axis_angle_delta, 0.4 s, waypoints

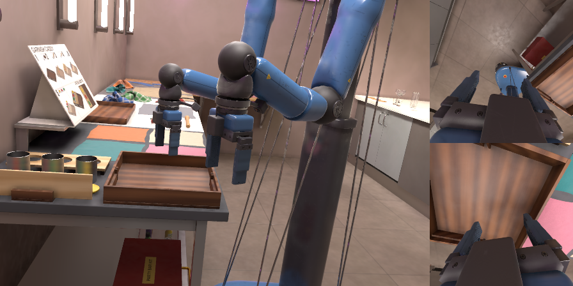R 436 -153 954, 0 0 -100, 0 -100 0, 94. L 498 269 1033, 0 0 -100, 0 -100 0, 94. Base. Camera 924 874 1286, -53 -81 -26, -85 52 10

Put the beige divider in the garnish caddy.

right position: -0.1 0.0 0.1; rotation: -0.36 -0.93 -0.02 0.1
left position: -0.1 0.0 0.1; rotation: -0.27 -0.96 0.04 0.1
base: 1.2 0.2 1.9
